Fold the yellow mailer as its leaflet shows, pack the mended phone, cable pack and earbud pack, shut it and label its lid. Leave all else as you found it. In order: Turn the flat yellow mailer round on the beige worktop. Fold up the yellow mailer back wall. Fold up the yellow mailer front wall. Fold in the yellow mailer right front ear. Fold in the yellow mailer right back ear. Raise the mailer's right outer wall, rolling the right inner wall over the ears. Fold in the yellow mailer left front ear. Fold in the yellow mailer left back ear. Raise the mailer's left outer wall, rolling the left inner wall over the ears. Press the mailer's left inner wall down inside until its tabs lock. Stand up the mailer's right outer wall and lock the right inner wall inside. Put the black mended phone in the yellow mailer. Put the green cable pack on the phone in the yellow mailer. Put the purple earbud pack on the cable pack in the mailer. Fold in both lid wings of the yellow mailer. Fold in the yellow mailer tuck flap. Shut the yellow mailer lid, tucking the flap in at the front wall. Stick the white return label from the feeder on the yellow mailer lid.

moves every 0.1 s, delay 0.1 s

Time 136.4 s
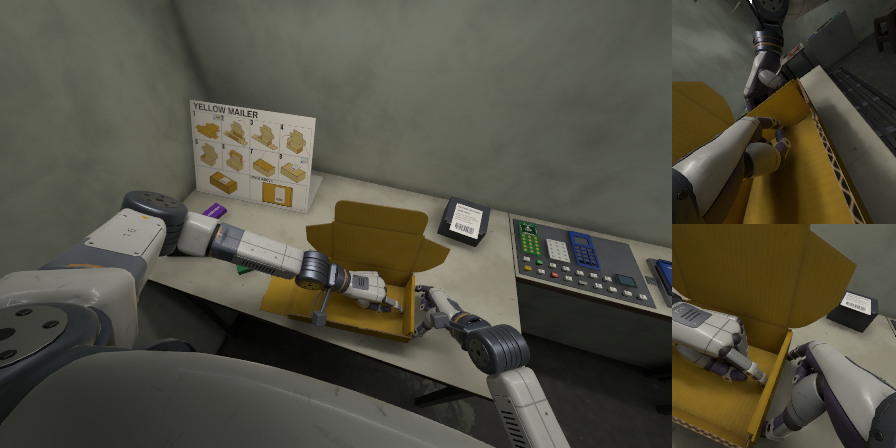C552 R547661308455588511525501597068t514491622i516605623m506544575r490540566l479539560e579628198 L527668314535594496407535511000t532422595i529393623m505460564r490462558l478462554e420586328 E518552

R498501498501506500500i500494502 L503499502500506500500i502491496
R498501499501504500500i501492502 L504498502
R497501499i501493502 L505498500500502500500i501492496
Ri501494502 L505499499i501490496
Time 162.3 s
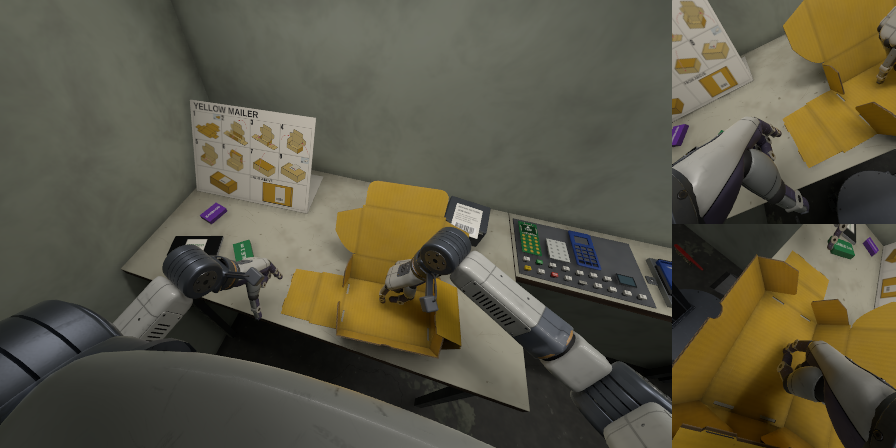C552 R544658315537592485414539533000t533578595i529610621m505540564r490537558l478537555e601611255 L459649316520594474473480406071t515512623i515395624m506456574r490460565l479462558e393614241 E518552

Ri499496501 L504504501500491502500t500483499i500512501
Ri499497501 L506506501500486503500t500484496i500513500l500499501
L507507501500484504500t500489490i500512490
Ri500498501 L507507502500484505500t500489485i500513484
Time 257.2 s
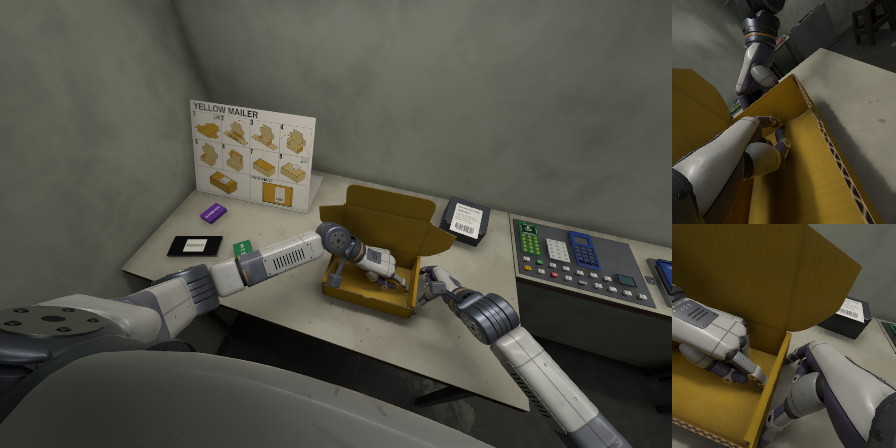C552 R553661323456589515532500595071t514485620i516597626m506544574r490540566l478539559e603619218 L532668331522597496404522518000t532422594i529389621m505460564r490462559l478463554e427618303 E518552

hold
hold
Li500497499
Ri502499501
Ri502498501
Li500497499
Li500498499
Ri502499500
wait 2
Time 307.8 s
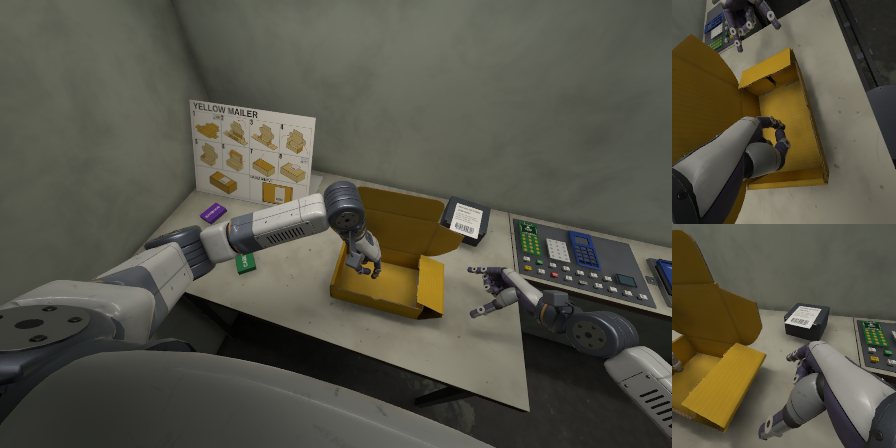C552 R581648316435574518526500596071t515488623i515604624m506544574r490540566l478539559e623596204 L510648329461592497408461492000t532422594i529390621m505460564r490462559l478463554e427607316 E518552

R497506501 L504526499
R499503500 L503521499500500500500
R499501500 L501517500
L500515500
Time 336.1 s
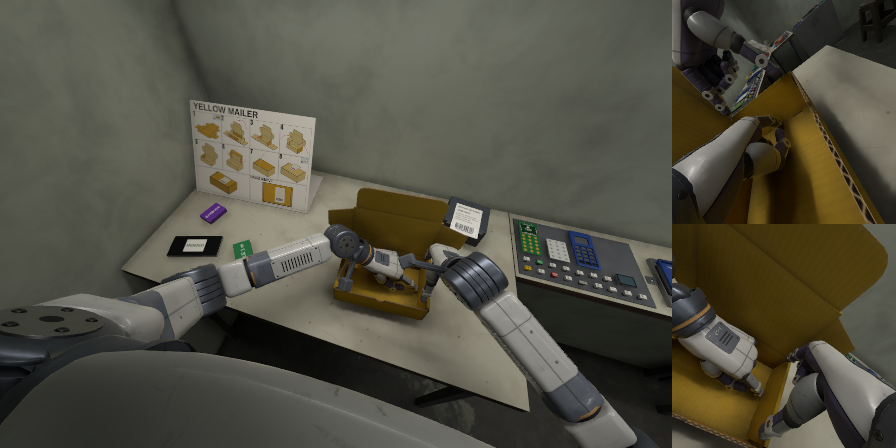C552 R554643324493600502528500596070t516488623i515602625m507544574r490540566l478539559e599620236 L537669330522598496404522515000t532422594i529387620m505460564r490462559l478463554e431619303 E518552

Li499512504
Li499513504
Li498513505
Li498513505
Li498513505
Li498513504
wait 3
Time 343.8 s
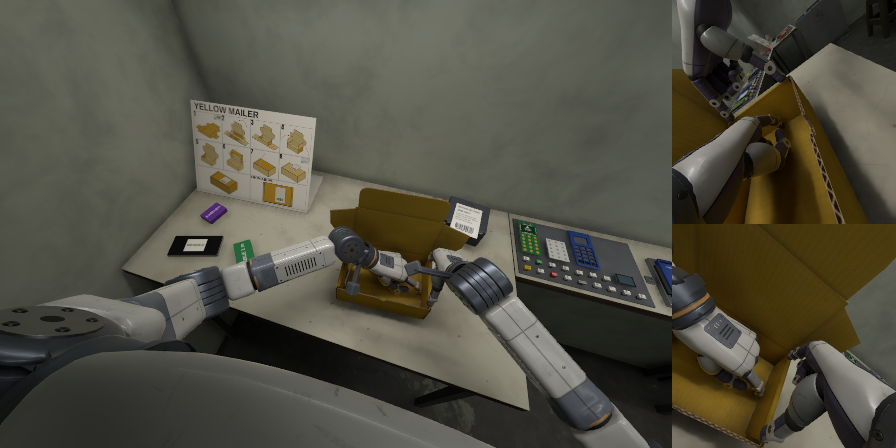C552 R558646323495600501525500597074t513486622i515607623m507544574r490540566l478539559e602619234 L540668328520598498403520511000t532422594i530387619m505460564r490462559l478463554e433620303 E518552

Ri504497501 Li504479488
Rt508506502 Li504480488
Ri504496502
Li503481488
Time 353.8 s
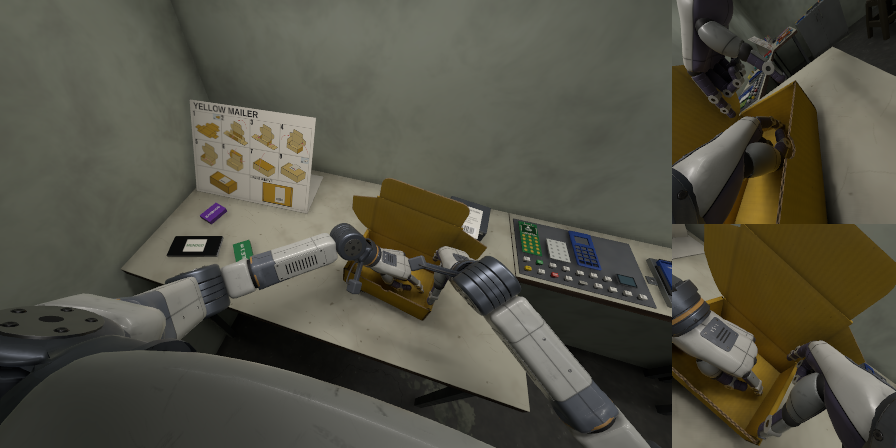C552 R559642321491600503535500594072t516488623i515605624m507544574r490540566l478539559e601619231 L541665328521598497403521512000t532422594i529390621m505460564r490462559l478463554e432619303 E518552

R516498494502512505500
R514498494502511504500e504499487
R509499496501507503500
hold
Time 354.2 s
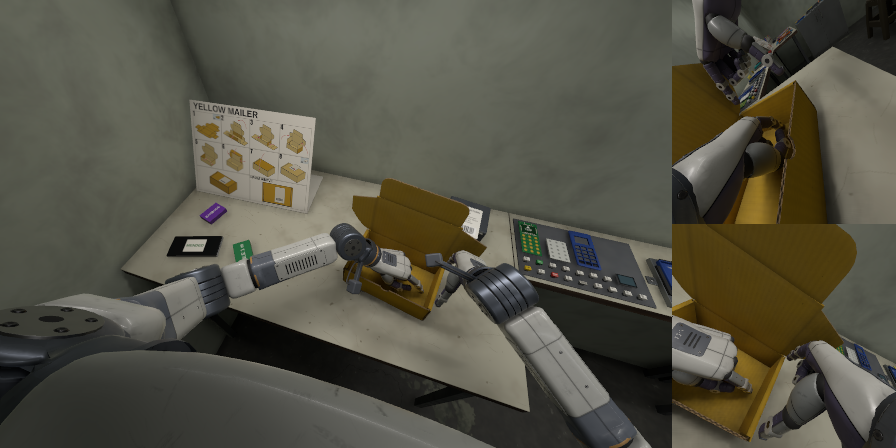C552 R565641319486599507549500587072t515488623i515605624m507544574r490540566l478539559e603619227 L540665328521598497403521512000t532422594i529390621m505460564r490462559l478463554e432619303 E518552

R500501500500501500500
hold
hold
R500500500
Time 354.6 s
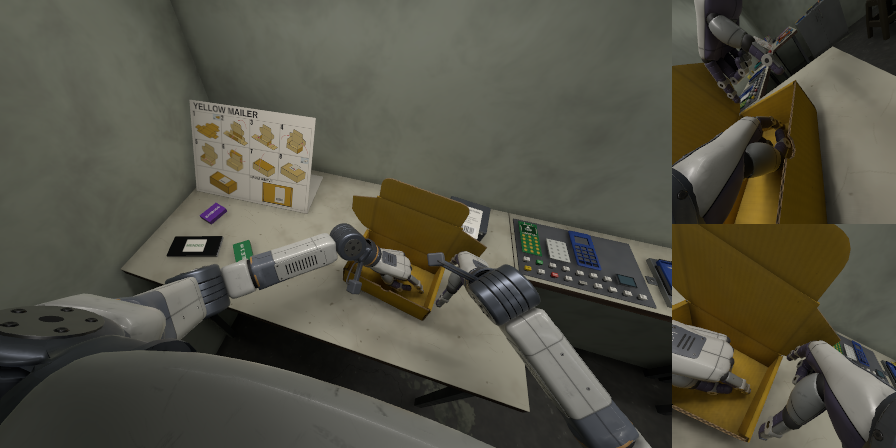C552 R565641319486599507549500587072t515488623i515605624m507544574r490540566l478539559e602619226 L540665328520598497403521512000t532422594i529390621m505460564r490462559l478463554e432619303 E518552

hold
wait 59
R504511498503500506500
R508523496507500512500 L500500500500501500500
R510528495508500514500 L502500500500503500500
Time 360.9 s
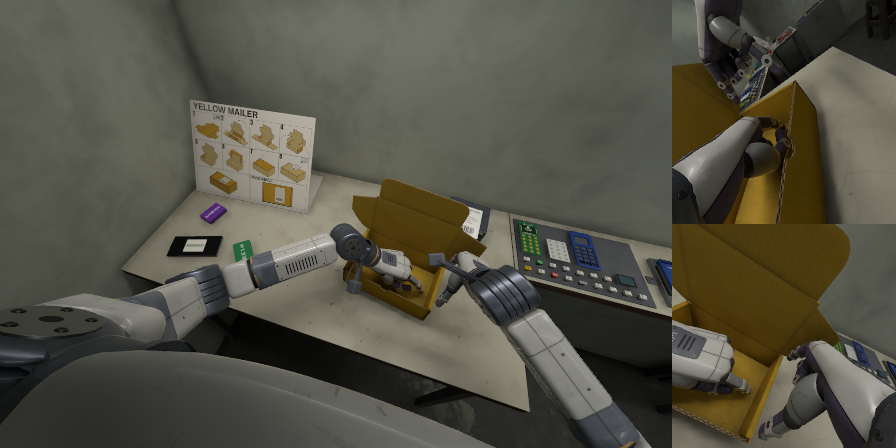C552 R566644318481598510549501587072t515488623i515605624m507544574r490540566l478539559e604619219 L541666328521598497403521512000t532422594i529390621m505460564r490462559l478463554e433619303 E518552

R507526495507500513500 L504499502500505500500
R504525498506500511500 L506500506500509500500
R500523500505500509500 L508499508500513500500
R498520502504500507500 L510499508500515500500
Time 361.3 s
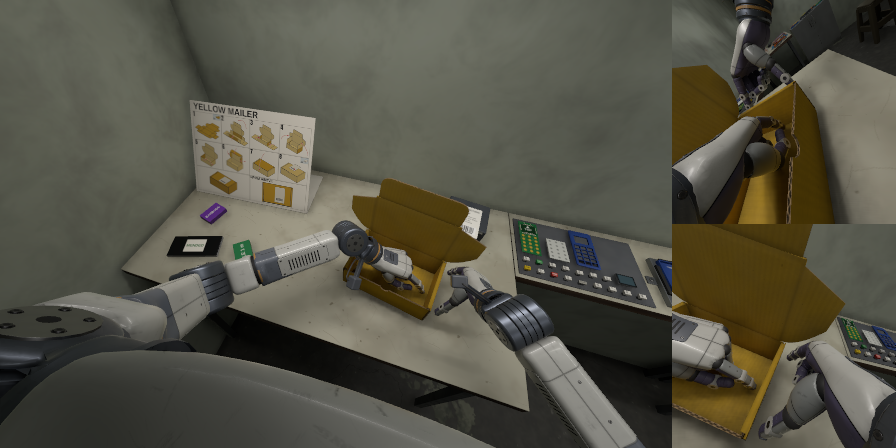C552 R567654318465592519549501587072t515488623i515605624m507544574r490540566l478539559e604618209 L542665329520598495404521521000t532422594i529390621m505460564r490462559l478463554e437617307 E518552

R496516502504500505500 L511498506500513500500
R495510502502500503500 L509499502500508500500
R493505503 L506499499
R491502504500498500500 L498500498500498500500
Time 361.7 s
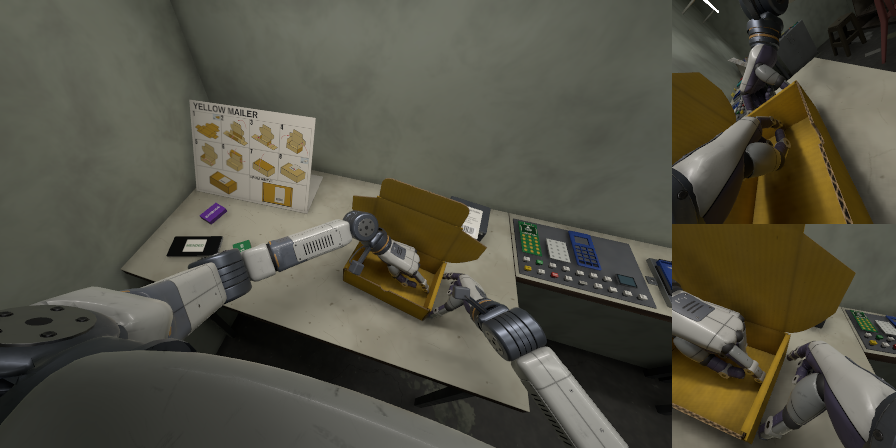C552 R565660318459588522549501587072t515488623i515605624m507544574r490540566l478539559e601619208 L546665331519598492409521535000t532422594i529390621m505460564r490462559l478463554e443615310 E518552

R489501504500495500500 L491500498500495500500
R488501503500493500500e506497509 L487501498500494500500
R488500504500493500500i502500500 L487500499500493500500i501497499
R488500504500493500500 L487500498500493500500
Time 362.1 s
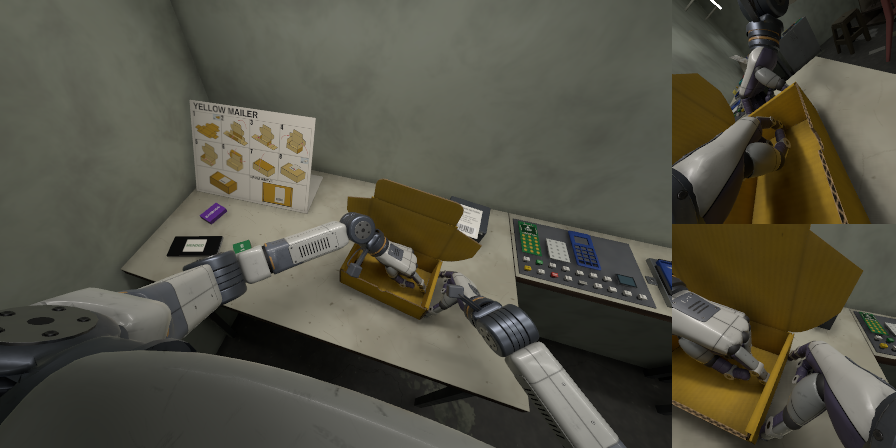C552 R562660320458588520544500590072t515488623i514606623m507544574r490540566l478539559e602619210 L543665330520598494407521531000t532422594i528392622m505460564r490462559l478463554e439616309 E518552

R488500504500493500500 L487500498500493500500i501496499
R488500503500493500500i502499501 L487500498500494500500
R489500503500494500500 L488500498500494500500i501495498
R493500502500496501500t502501500i503498501 L493500499i501496498
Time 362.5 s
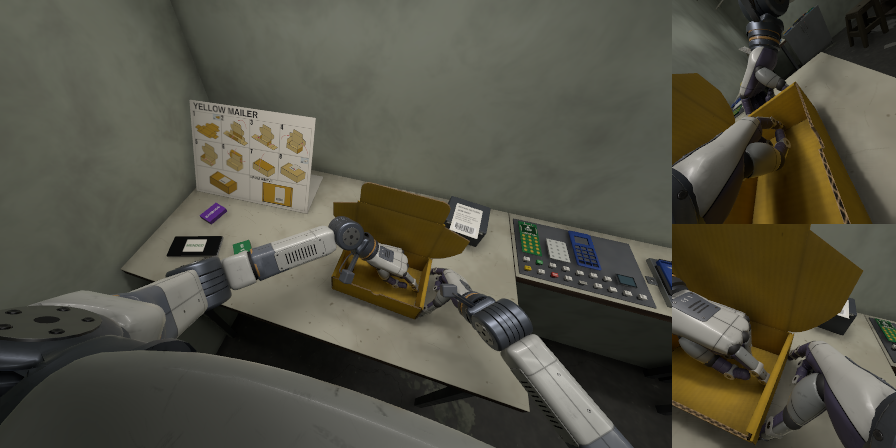C552 R557660321456589516534500594072t514488623i515606623m507544574r490540566l478539559e604618214 L537665330520598496404521521000t532422594i529392623m505460564r490462559l478463554e430617305 E518552

Li500496498
Ri502497501 Li501495498
Rt502501500 Li500494497
Rt502503500i501495501
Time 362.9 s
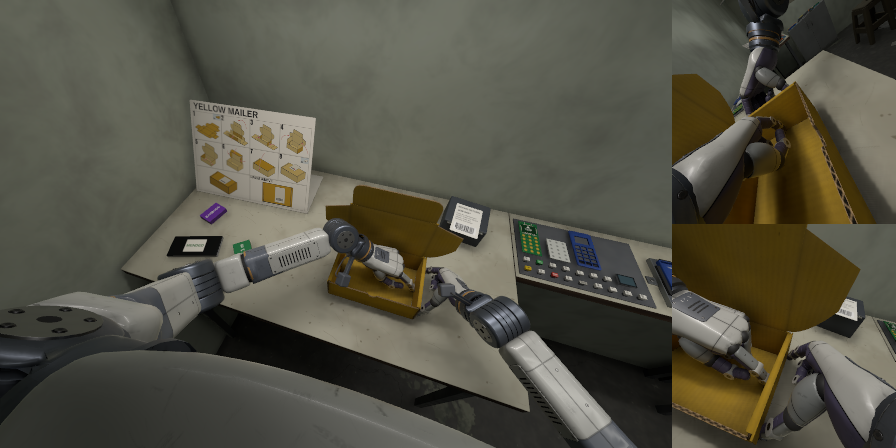C552 R556660321455588515532500595072t515488622i516606624m507544574r490540566l478539559e604618215 L536665330520598496404521518000t532422594i529392622m505460564r490462559l478463554e429617305 E518552

Rt503504501i501494502 Li501493497
Ri501494502
Ri501494502 Li501493498
Ri501493502 Li500494498
Ri501493502 Li500493498
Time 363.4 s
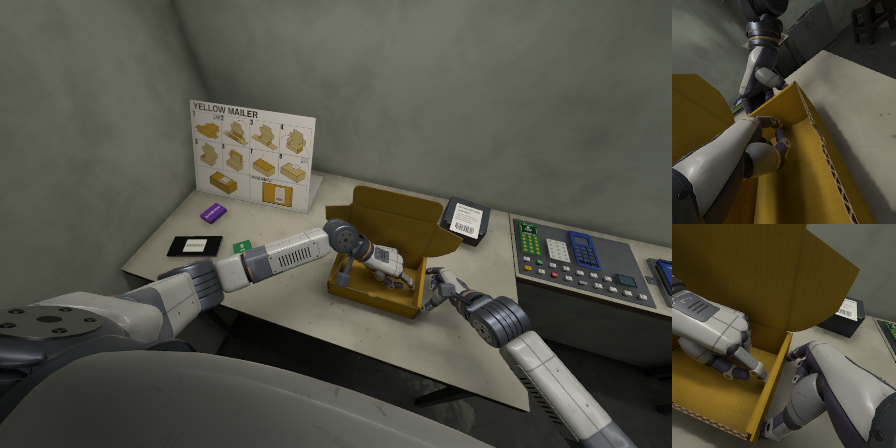C552 R556660321455588515532500595068t515490623i516602625m507544574r490540566l478539559e604618215 L536665330520598496404520518000t532422594i529391622m505460564r490462559l478463554e430617305 E518552

L500498500
R502498499i501494501 L496496502i501493497
R507495498 L491491503i501492496
R512490497t502501500 L485483504499501498500i501495497
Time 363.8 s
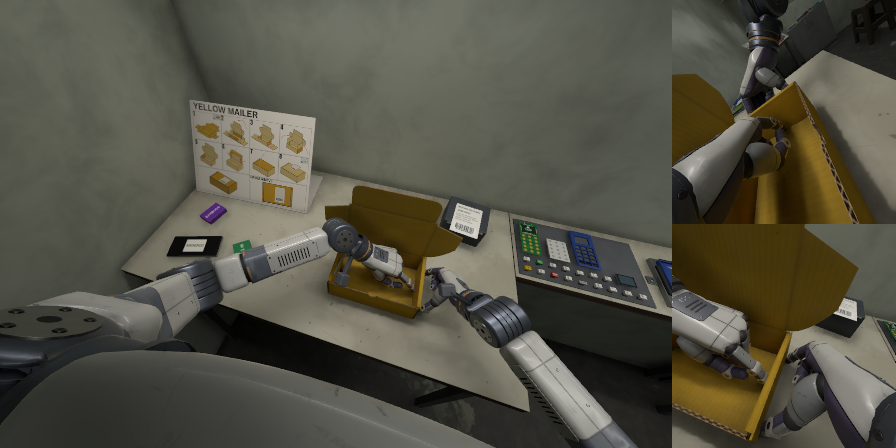C552 R556660321455588515532500595063t516491623i516595626m507544574r490540566l478539559e605617214 L534664330520598496404521518000t532422594i529387621m505460564r490462559l478463554e428617305 E518552

R515484496t500498500i499508498 L479475505499503496500i500501500
R517479495t498496500i499511498 L475469505499505495500i500505502
R519477494i499510498 L472466505499505495500i499505502
R520476492500500499500 L467468505498502496500
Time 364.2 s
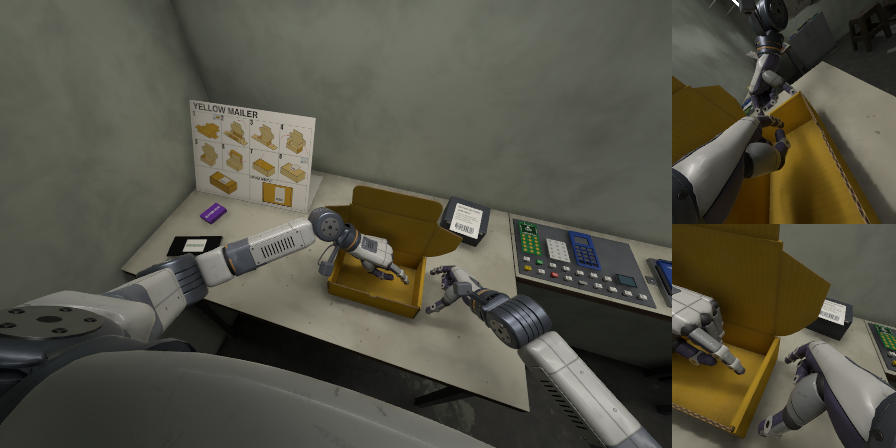C552 R563653319455588515532500595070t516489623i516603624m507544574r490540566l478539559e612612212 L526653332525597494406526523000t532422594i529388620m505460564r490462559l478463554e418612306 E518552

R521476490 L460471504499497497500i500502501
R521476488499500499500 L452475504499492499500e452478489
R522476486499500498500 L446478503499488501500
R522476485 L443481503500485502500
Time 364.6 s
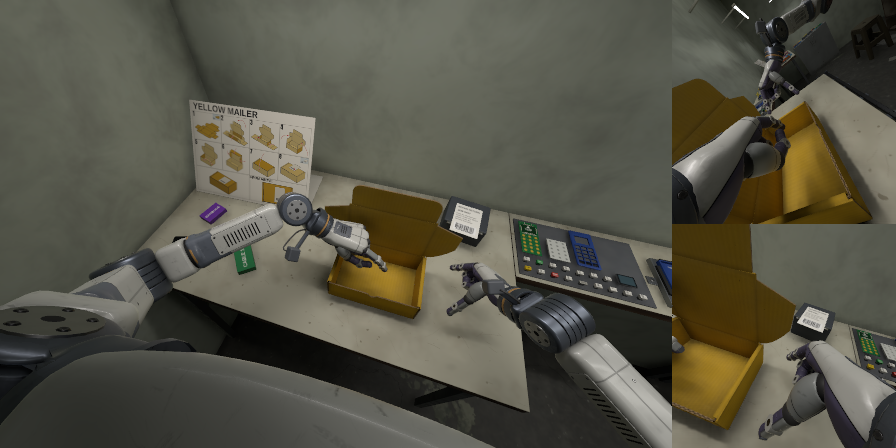C552 R571643315456589514532500595072t515488623i515605624m507544574r490540566l478539559e620602208 L509641334529596495406529516000t532422594i529390621m505460564r490462559l478463554e399603302 E518552

R523476484500499497500 L442483503500483502500
R520478484501496496500 L447485504499482504500
R517479485502492494500 L454487505499482505500
R513482486505487492500 L463489507498482507500
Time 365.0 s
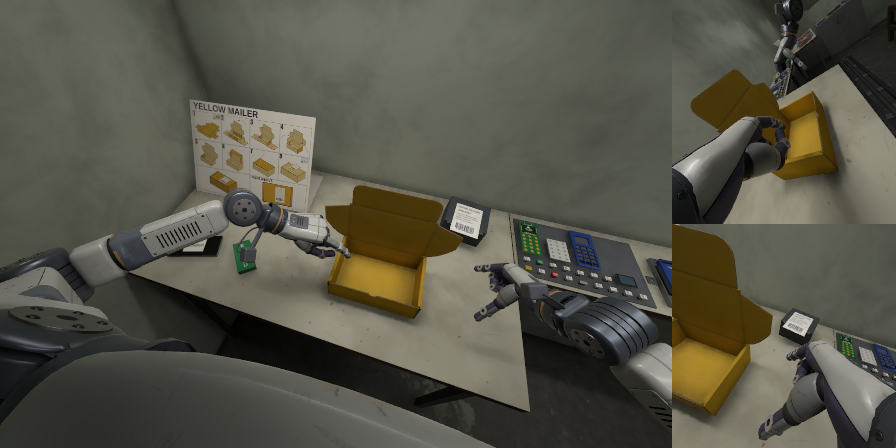C552 R580633308461591514529498596072t515488623i515605624m507544574r490540566l478539559e628587202 L486634336525597501404525493000t532422594i529390621m505460564r490462559l478463554e379587293 E518552

R509483486507482489500 L470490509497483508500
R506485486508479487500 L475491511496483509500
R503485486509477487500 L479493511496483510500
R503486486510476486500 L480493512496482511500
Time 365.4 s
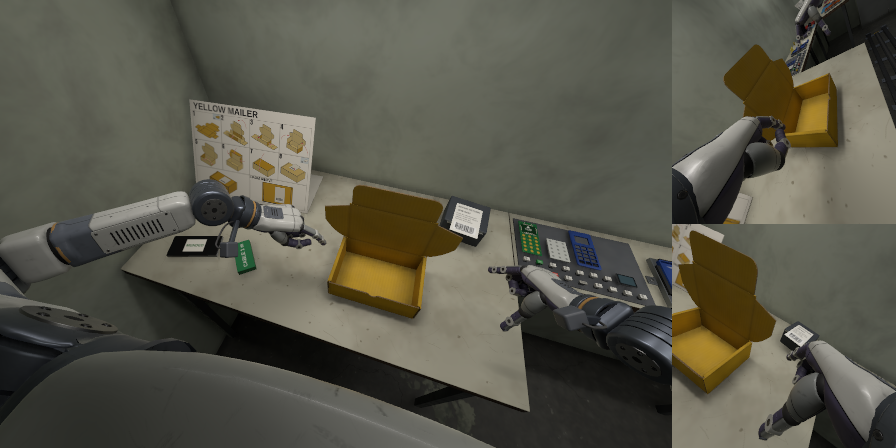C552 R584627303471595514506487599072t515488623i515605624m507544574r490540566l478539559e632573198 L474631339516599502405516471000t532422594i529390621m505460564r490462559l478463554e374577291 E518552

R503486486510476486500 L481493512496482511500
R503486486510476486500 L480493512496482510500
R503487487509478488500 L482494510497484509500
R502492492506487492500 L489496506498490506500
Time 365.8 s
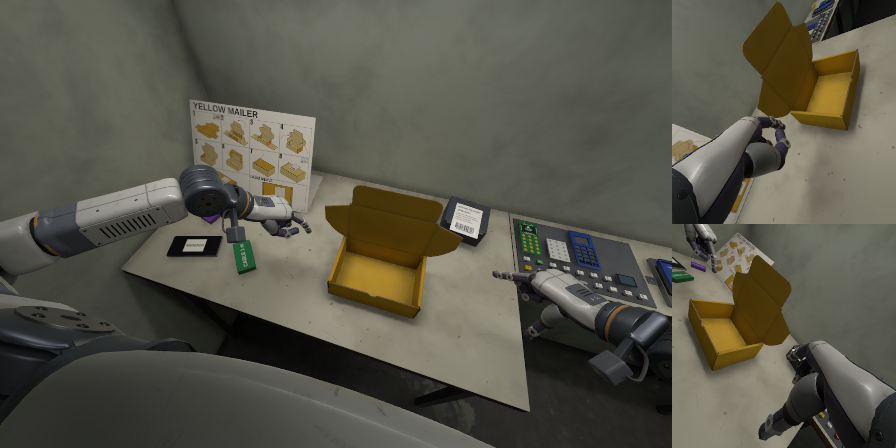C552 R586621297486597521465475590072t515488623i515605624m507544574r490540566l478539559e635548197 L465628344499600498416498445000t532422594i529390621m505460564r490462559l478463554e373573292 E518552

R501497497502495497500
L500500500
hold
hold
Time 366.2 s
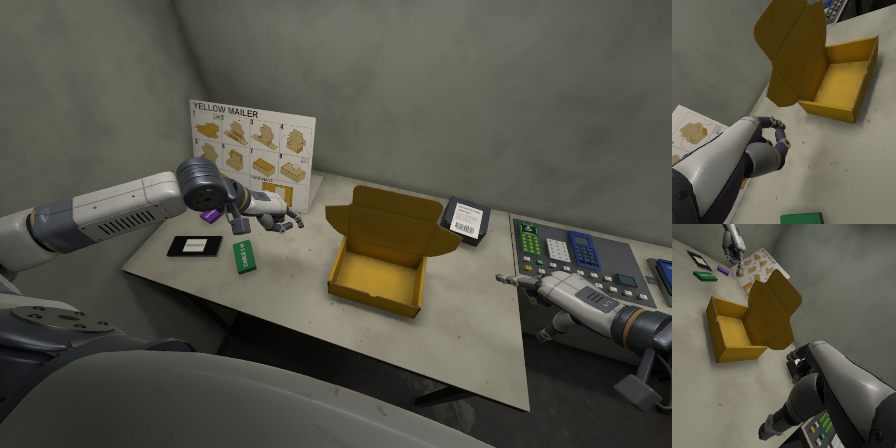C552 R586619296489597523457474587072t515488623i515605624m507544574r490540566l478539559e635545197 L463627345496600497420495441000t532422594i529390621m505460564r490462559l478463554e373573292 E518552

hold
hold
R499501499
hold
hold
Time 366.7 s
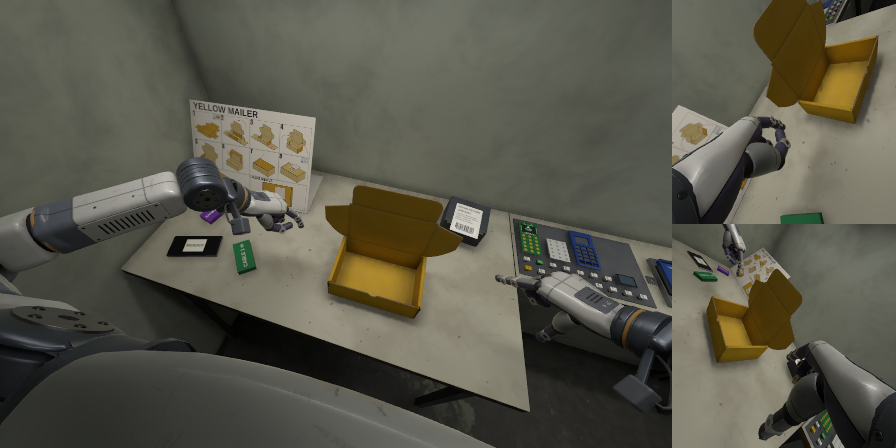C552 R586620295488597523457474587072t515488623i515605624m507544574r490540566l478539559e635545197 L463627345496600497420495441000t532422594i529390621m505460564r490462559l478463554e373573292 E518552

hold
Lt500502503i499500500m500500501
Lt499517517i497501501m500501514r500501503l501501502
Lt493551532i495502502m500487543r500502528l502505514
Lt488577527i494504503m499454558r497471559l500492543
Lt486566514i495503502m499442545r495441559l495456552
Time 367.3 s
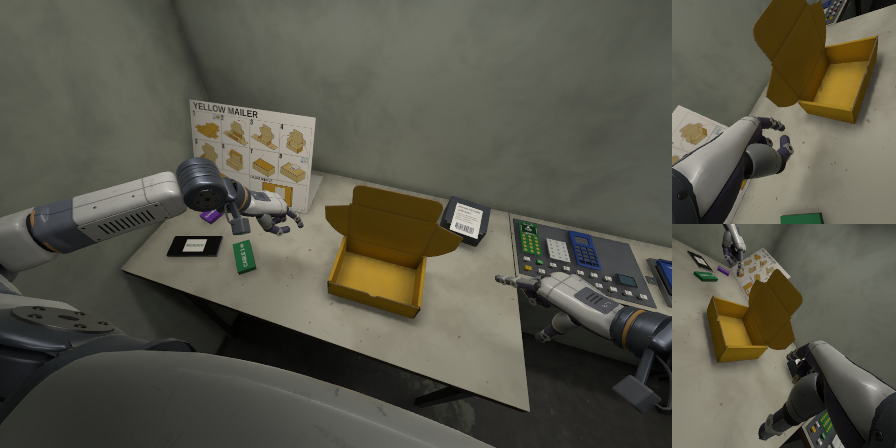C552 R586619295488597523457474587072t515488623i515605624m507544574r490540566l478539559e635545197 L463627345496600497420495441011t530450619i525391623m505458593r490467574l479467562e373573292 E518552

Lt488547498m499451519r498430534l492433534
Lt493522496m499474502r500453506l495440506
Lm500486500r501480497l498473495
Lt499504499l500491496
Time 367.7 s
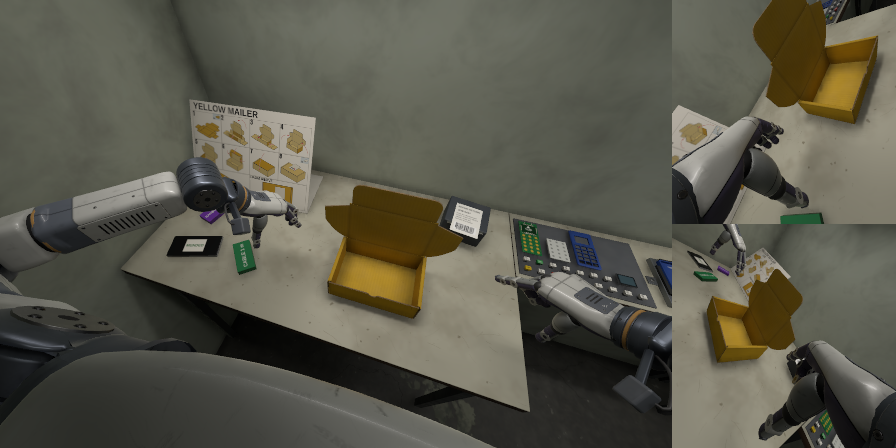C552 R586619295488597523457474587072t515488623i515605624m507544574r490540566l478539559e635545197 L463627345496600497420495441096t516510624i521394624m504400625r487397623l472402605e373573292 E518552

Ll500496498
Lt500499500i500501501m500501500r500501500
L483504504500494500500t500498501m500500499r500504500l500500501
L457509510501483500500t500489503i500507502m500505500
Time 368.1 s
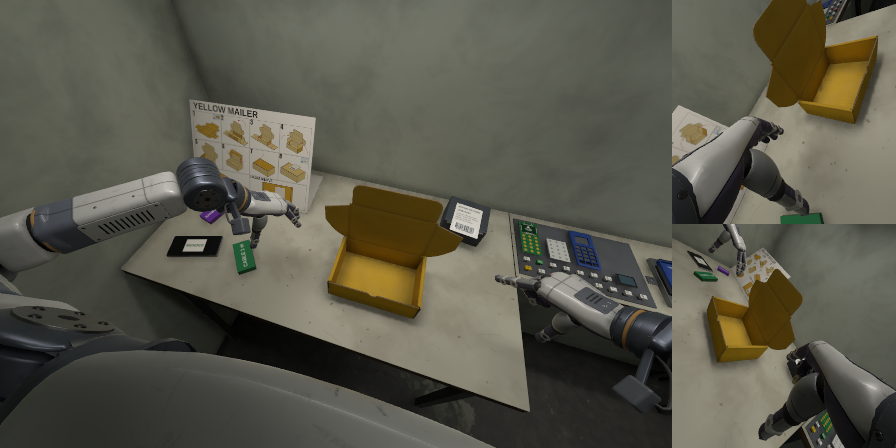C552 R586619295488597523457474587072t515488623i515605624m507544574r490540566l478539559e635545197 L463627345496600497420495441096t515512623i521394624m504395626r487394621l472397603e373573292 E518552

L437513514502476500500t499498501i500503501m500503500
L432513514502474499500
L432513515501474499500
L433513516501474499500t500501500
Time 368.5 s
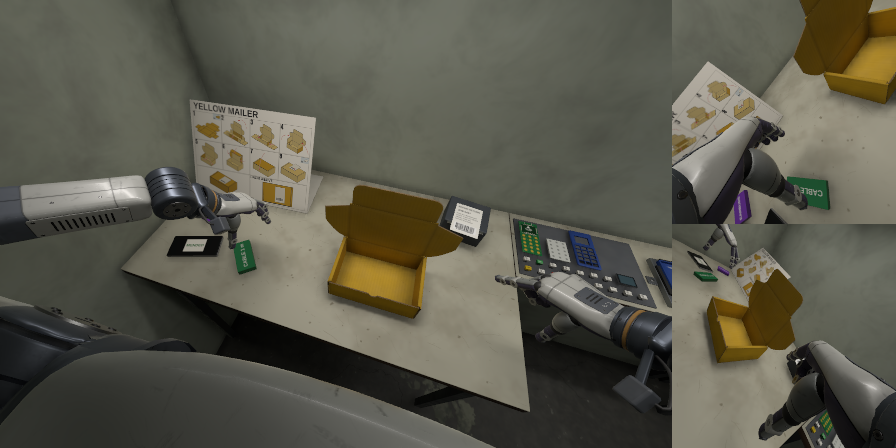C552 R586619295488597523457474587072t515488623i515605624m507544574r490540566l478539559e635545197 L442631350497600497440496420094t515507625i521398625m504398625r487398621l473400605e368550287 E518552

L434513516501474499500
L432514515502474500500
L431514515502473500500
L432514515502473500500
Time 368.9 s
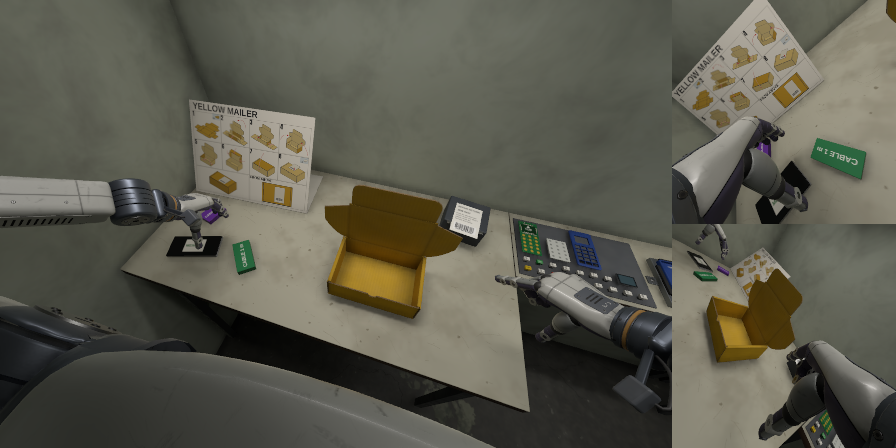C552 R586620295488597523457474587072t515488623i515605624m507544574r490540566l478539559e635545197 L410638357499600499477499403095t515508624i521398625m504398625r487398621l473400605e367536283 E518552

L449510511501480500500
L475505506
hold
hold
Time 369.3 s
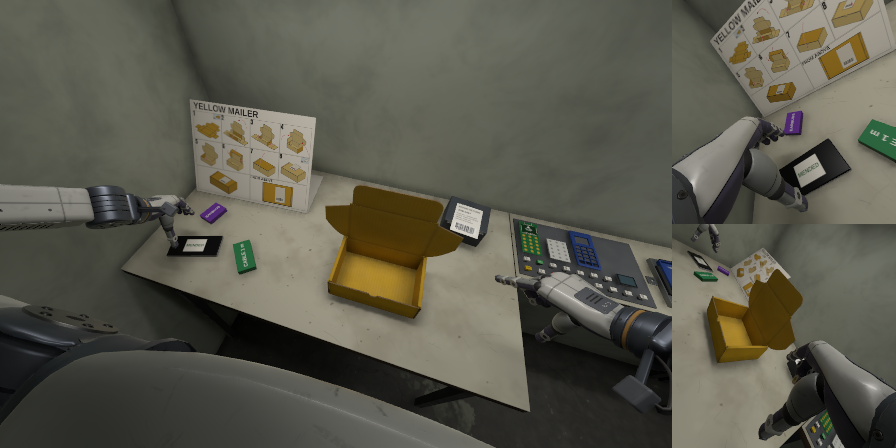C552 R586619295488597523457474587072t515488623i515605624m507544574r490540566l478539559e635545197 L393641361500600500499500400095t515508624i521398625m504398625r487398621l473400605e367536282 E518552

hold
hold
L500503500500499500500
L502516500
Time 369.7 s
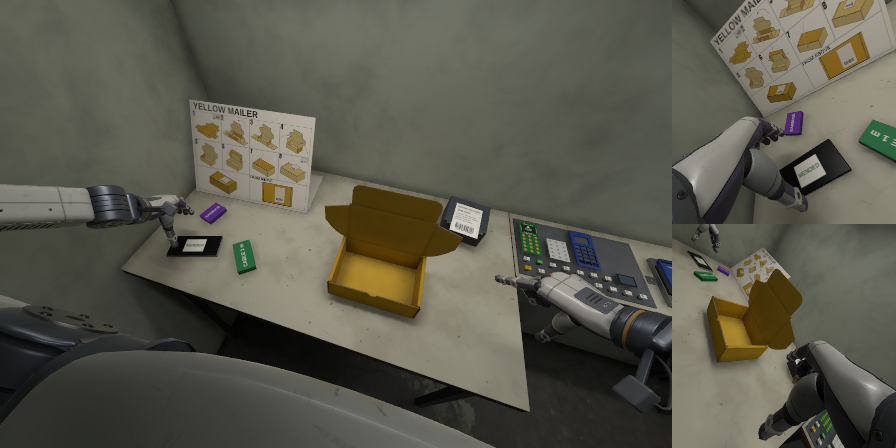C552 R586619295488597523457474587072t515488623i515605624m507544574r490540566l478539559e635545197 L393641361500600500499500400095t515508624i521398625m504398625r487398621l473400605e367537282 E518552

L504531500500500500500
L504538500
L503536500
L502530500
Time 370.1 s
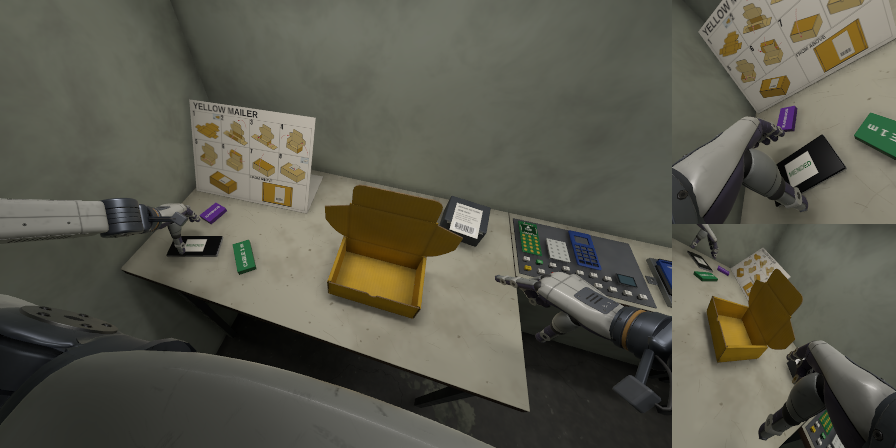C552 R586619295488597523457474587072t515488623i515605624m507544574r490540566l478539559e635545197 L395653361500600500500500400095t515508624i521398625m504398625r487398621l473400605e367549285 E518552

L501524500
L501520500
L500516499
L500509500
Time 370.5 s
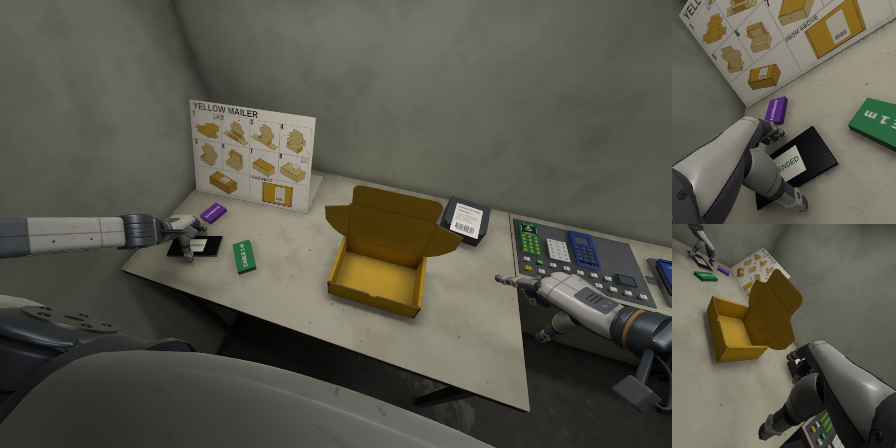C552 R586619295488597523457474587072t515488623i515605624m507544574r490540566l478539559e635545197 L395662361500600500500500400095t515508624i521398625m504398625r487398621l473400605e367555286 E518552

L500503500
hold
hold
Lt500494500i500506500m500506500r500506500l500505503
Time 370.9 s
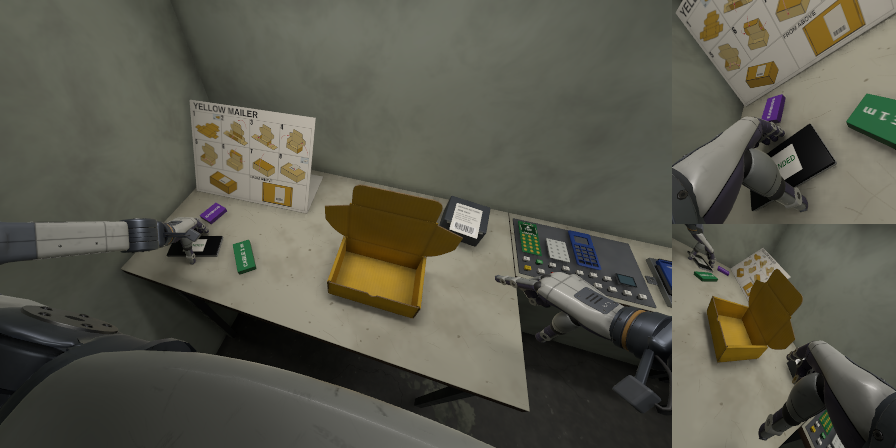C552 R586620296488597523457474587072t515488623i515605624m507544574r490540566l478539559e635545197 L395663362500600501500501400095t515508624i521398625m504399625r487398621l473400605e367557286 E518552

Lt500488500i500512500m500513500r500512500l500511504
Lt500489500i500511500r500512500
Lt500490500i500510500m500513501r500512500l500508502
Lt500488500i500511500m500513501r500512500l500508501
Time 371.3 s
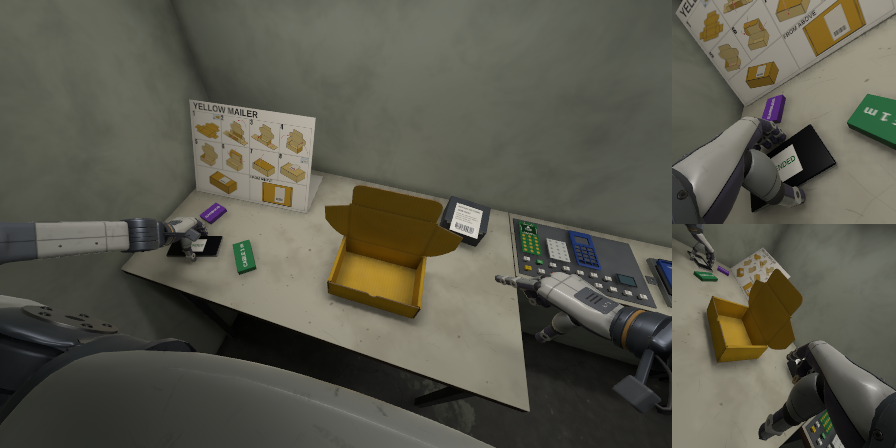C552 R586620295488597523457474587072t515488623i515605624m507544574r490540566l478539559e635545197 L395663362500600501500501400076t515499624i521408626m504407625r487408621l473410608e367557286 E518552

Lt500501500i500511500m500512500r500511500
Lt500497500i500499500m500499500r500501500l500501500
Lt500488500i500501500m500498500r501500500
Lt500478500i500503500m500498500r501500500l500497500
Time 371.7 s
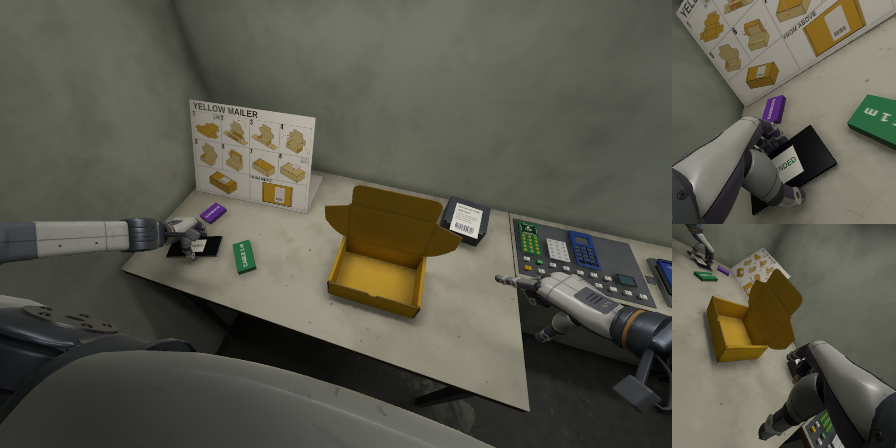C552 R586620295488597523457474587072t515488623i515605624m507544574r490540566l478539559e635545197 L395663362500600501500501400070t515500624i521415626m504415625r487417622l473417609e367557286 E518552

Lt500478499i500506500m500501500r500501500
Lt500479499i500509500m500504500l500501500
hold
hold
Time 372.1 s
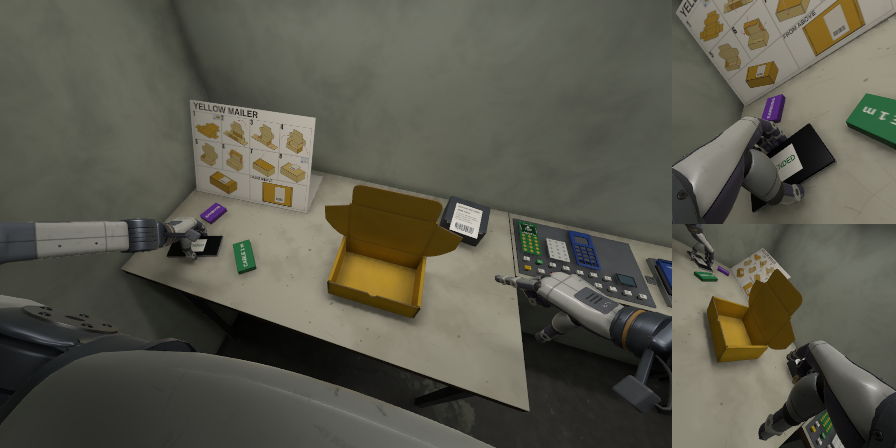C552 R586620295488597523457474587072t515488623i515605624m507544574r490540566l478539559e635545197 L395663362500600501500501400067t516495624i521413625m504413625r487413622l473416609e367556286 E518552

hold
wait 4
L500493500
L500482500t499481499
L500468501
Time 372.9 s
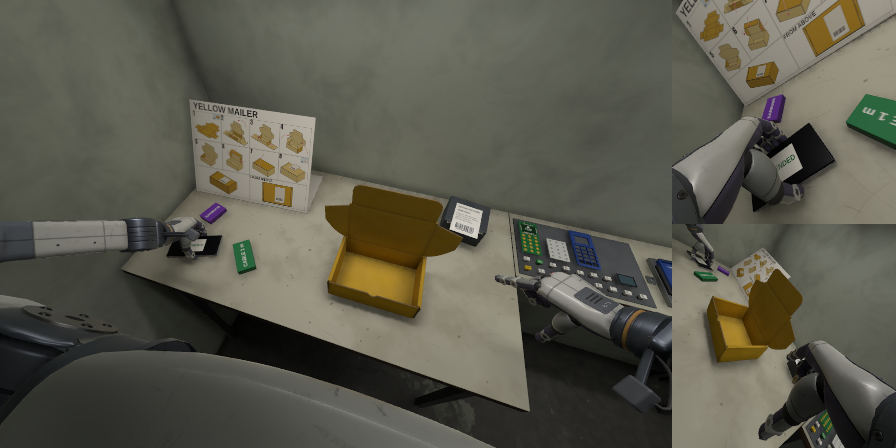C552 R586619295488597523457474587072t515488623i515605624m507544574r490540566l478539559e635545196 L395661361500600500500500400067t515494624i521412626m504412625r487413622l472416609e367554285 E518552

L501460500
L507458498500501500500
L516461496500502500500
L534471492500503500500
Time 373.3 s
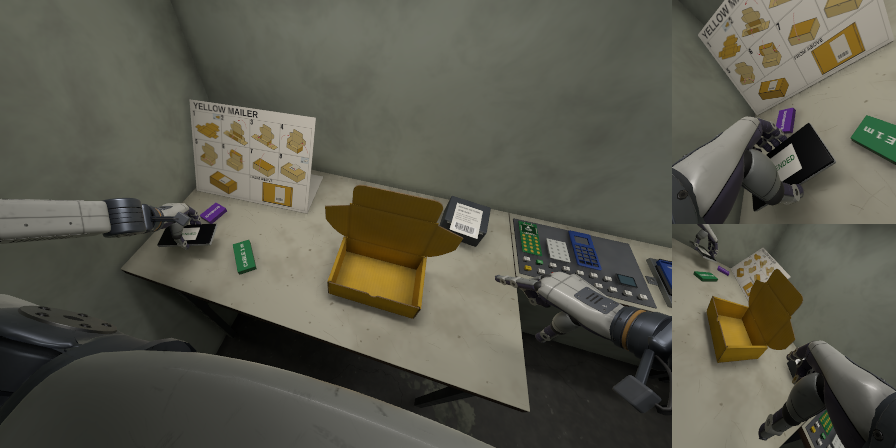C552 R586619295488597523457474587072t515488623i515605624m507544574r490540566l478539559e635545197 L398645361500600500499500400067t515494624i521413626m504412625r487413622l472416609e366541283 E518552

L551481489500504500500
L563489485499505500500
L567491484499506500500
L570492483500506499500
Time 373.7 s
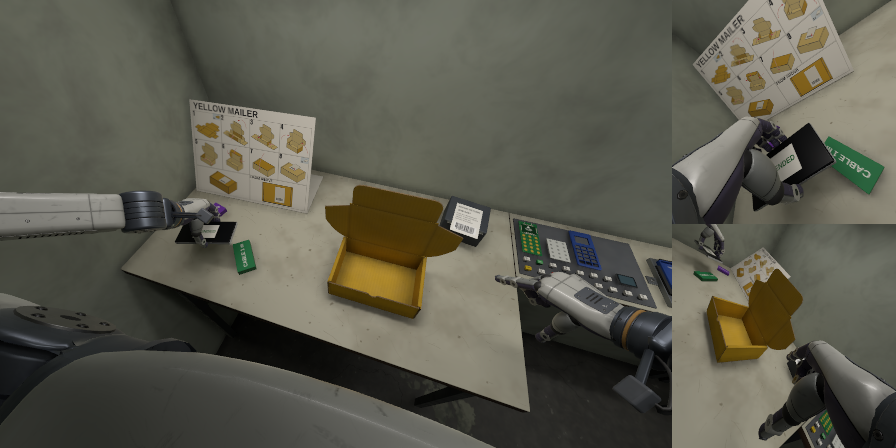C552 R586619295488597523457474587072t515488623i515605624m507544574r490540566l478539559e635545197 L421639355499600500492500400067t515494624i521413626m504412625r487413622l472416609e367546284 E518552

L571493483500506499500
L570493483500506500500
L569493484500506500500
L569493484500506500500e528562526
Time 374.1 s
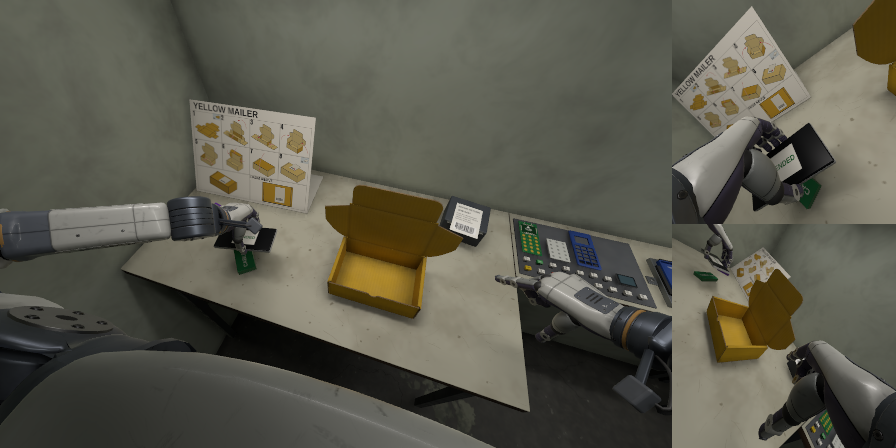C552 R586619295489597523457474587072t515488623i515605624m507544574r490540566l478539559e635545197 L450636348500600500484500401067t515494624i521413626m504412625r487413622l472416609e371568291 E518552

L570494484500506500500e538562529
L571495483500506500500e549561531
L570498483500505500500e557558529
L570501483500504500500e564551527
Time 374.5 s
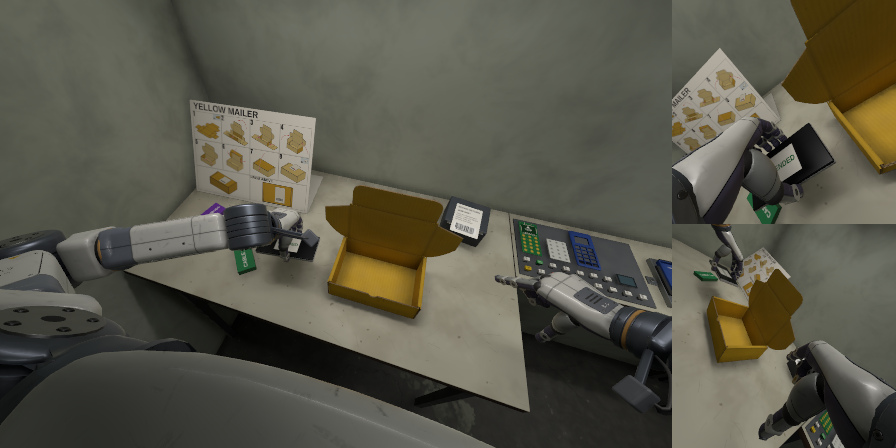C552 R586620295489597523457474587072t515488623i515605624m507544574r490540566l478539559e635545197 L475634342500600500477500403067t515494624i521412626m504412625r487413622l472416609e384587300 E518552

L570503483500503500500e569544524
L571504482500503500500e572537520
L570505483500503500500e572529515
L570505483500504500500e572522511
